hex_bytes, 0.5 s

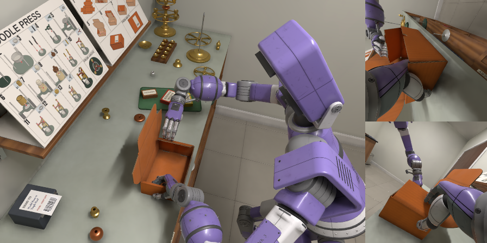R 31 898 839, -12 88 -46, -21 -47 -86, 55, tips 15 11 125, 21 79 125, 4 82 125, -13 83 122. L -23 979 605, -72 69 4, -14 -9 -99, 8, tips 14 -37 123, 21 -59 125, 4 -60 125, -13 -59 122. Base. Camera 1000, 6 69 72, 100 -8 0

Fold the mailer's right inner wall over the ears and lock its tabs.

7FF825A0CA106947DA6A57FF7FF80080C8067FD7FF7F67FF8067F4800800800800800800800FFF800800800800800800800800800800800800800800800
